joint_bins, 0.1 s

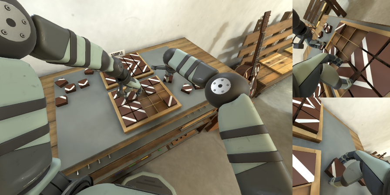R joints 109 -9 48 46 53 -9 -19, 680 -24 35, 0 0 -100, 99 -12 0, 53, tips 13 5 105, 20 72 106, 6 71 105, -8 34 55. L joints 149 3 5 111 -11 -19 -49, 489 148 59, -6 24 -97, -59 77 23, 45, tips 12 -9 104, 20 -67 105, 5 -67 105, -9 -36 47. Torso joints 636. Base. Camera 130 13 522, 61 10 -79, 17 -99 0

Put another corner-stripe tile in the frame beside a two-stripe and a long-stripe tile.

128 128 128 128 128 128 128 145 128 130 128 128 127 128 128 127 128 128 128 128 128 127 129 128 128 128 129 97 128 128 128 128 128 128 128 128 128 128 128 128 128 128 128 128
